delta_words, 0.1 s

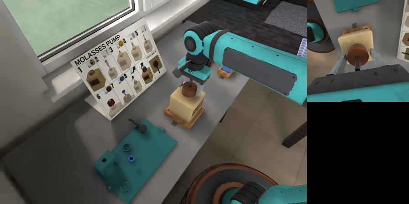R 144 555 494, 0 100 0, -78 0 62, 70. Camera 725, 0 79 61, 100 0 0

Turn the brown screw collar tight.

R near 1 ccw 32
